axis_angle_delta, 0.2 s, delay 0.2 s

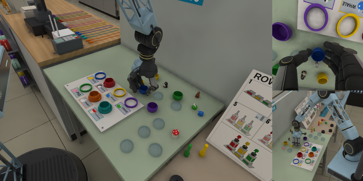R 697 -34 30, -1 3 -100, -39 92 3, 41, tips 0 -31 175, 30 27 177, 0 33 178, -30 29 177. Base. Camera 381 -567 548, 35 67 -65, 90 -44 2

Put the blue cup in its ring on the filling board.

position: -0.1 0.1 0.8; gripper: 2.6; thumb: 0.0 0.8 -0.2; index: 0.0 -0.2 0.0; middle: 0.0 -1.0 -0.2; ring: 0.0 -0.3 0.0
base: 0.0 0.0 0.0
